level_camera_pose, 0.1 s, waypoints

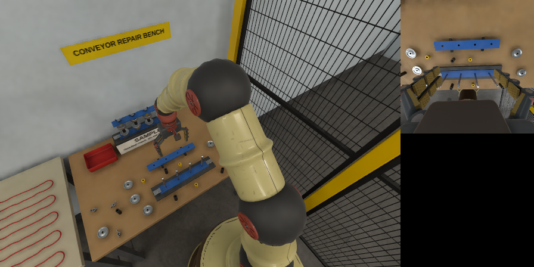R -131 758 514, 0 100 -1, 84 1 55, 132. Base. Camera 954, 0 79 62, 100 0 0
R467690379500600499584501555132 B500500500

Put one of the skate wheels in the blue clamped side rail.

R467692379500600499584500554132
